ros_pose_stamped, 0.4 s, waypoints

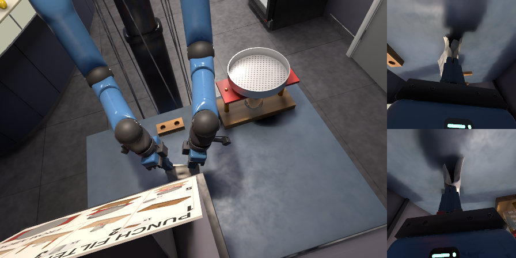R 508 -45 131, 17 26 -95, -96 25 -10, 2. L 528 38 133, 2 -32 -95, 96 -25 11, 3. Base. Camera 872 53 886, -54 3 -84, 26 95 -13
right_pose: {position: {x: 0.5081, y: -0.0451, z: 0.1315}, orientation: {x: -0.612, y: 0.775, z: 0.053, w: 0.150}}
right_gripper: {position: 0.0020}
left_pose: {position: {x: 0.5280, y: 0.0382, z: 0.1329}, orientation: {x: 0.784, y: 0.599, z: -0.089, w: 0.137}}
left_gripper: {position: 0.0028}
base: {forward: 0.0000, left: 0.0000, turn_left: 0.000}

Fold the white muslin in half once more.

right_pose: {position: {x: 0.4723, y: -0.0394, z: 0.1055}, orientation: {x: -0.645, y: 0.743, z: 0.014, w: 0.179}}
right_gripper: {position: 0.0009}
left_pose: {position: {x: 0.4866, y: 0.0465, z: 0.1065}, orientation: {x: 0.764, y: 0.619, z: -0.046, w: 0.177}}
left_gripper: {position: 0.0060}
base: {forward: 0.0001, left: 0.0000, turn_left: 0.000}
